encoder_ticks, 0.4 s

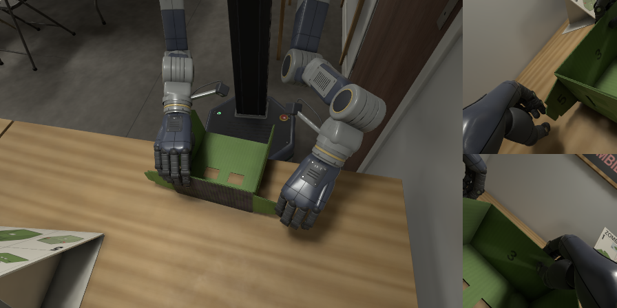R joints -7 33 -14 87 -7 -56 15, 653 -52 79, 47 7 -88, 87 13 48, 0, tips 17 59 117, 20 74 124, 4 67 125, -13 65 121, -27 68 109. L joints -3 56 20 59 16 -76 -43, 702 176 68, 17 -10 -98, -84 50 -20, 14, tips 15 -32 124, 21 -61 125, 4 -62 126, -12 -62 122, -28 -64 109. Torso joints 462. Base. Camera 921 129 601, -54 -15 -83, -16 99 -7
1972,2429,1887,3042,1968,1411,2221,0,17,59,117,20,74,124,4,67,125,-13,65,121,-27,68,109,2012,2684,2277,2716,2230,1181,1554,14,15,-32,124,21,-61,125,4,-62,126,-12,-62,122,-28,-64,109,462,0,0,2048

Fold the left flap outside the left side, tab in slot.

1973,2423,1886,3026,1971,1426,2219,0,19,73,109,20,59,121,4,57,122,-12,64,120,-27,68,109,1984,2687,2293,2711,2190,1209,1588,14,15,-33,125,21,-61,125,4,-63,126,-12,-62,122,-28,-64,109,462,0,0,2048
